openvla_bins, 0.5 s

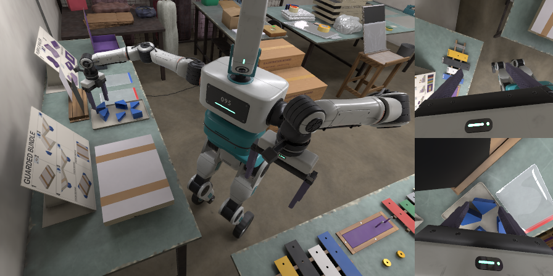R -619 -203 1344, -7 71 70, 41 -62 67, 88. L 173 137 641, -7 71 70, -76 -49 42, 128. Base. Camera 904, 7 -71 -70

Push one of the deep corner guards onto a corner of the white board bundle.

126 145 144 128 128 128 175 128 128 128 128 128 128 255 128 128 128
